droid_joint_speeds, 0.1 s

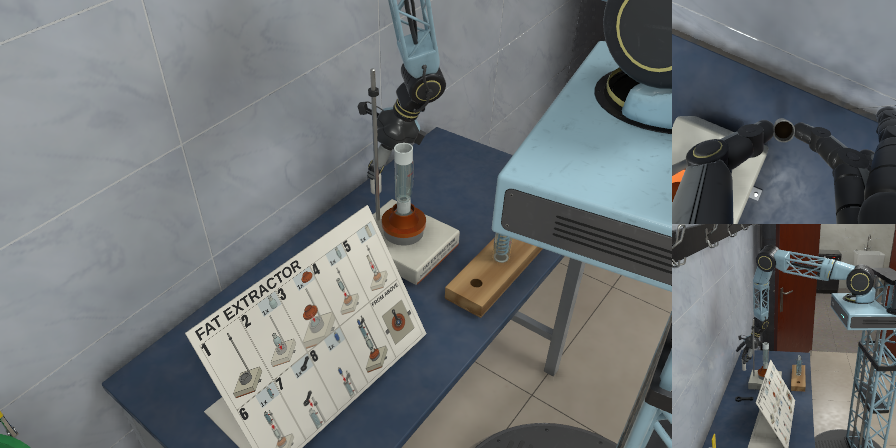R joints 21 77 -17 96 114 33 -56, 668 -328 118, 40 8 -91, 21 -98 1, 21, tips 0 -24 175, 30 113 166, 0 21 177, -30 110 169. Torso joints 835. Camera -6 755 1033, 46 -61 -65, -83 -55 -7

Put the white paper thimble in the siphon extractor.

[0.00, 0.00, 0.00, 0.01, 0.01, 0.00, -0.01, 0.95, 0.000, 0.010, 0.002, 0.000, -0.024, 0.019, 0.000, 0.000, 0.000, 0.000, 0.000, 0.000, 0.001]
